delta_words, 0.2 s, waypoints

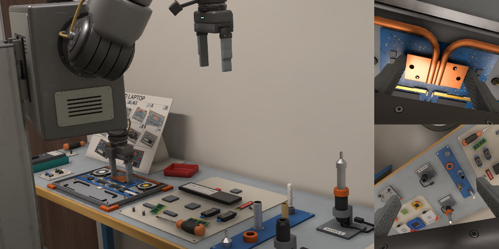R 54 166 1311, 0 100 0, -39 0 92, 110. L -275 628 1941, 0 100 0, 68 0 -73, 83. Base. Camera 1457, -1 23 97, 100 6 0

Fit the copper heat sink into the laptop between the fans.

R right 0 L down 2 tipaway 0 close 6 B500500500
